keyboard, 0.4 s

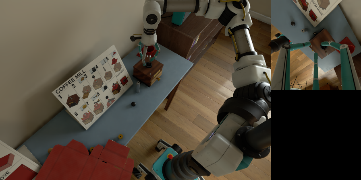R 82 707 640, 0 100 0, 34 0 94, 46, tips 0 -29 199, 26 15 199, -25 15 199. Base. Camera 919, 2 85 53, 100 -3 0

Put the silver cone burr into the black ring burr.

> a29 f59 s59 e1 x24 thumb 0 7 -1 index -7 -4 -2 middle 8 -5 -2
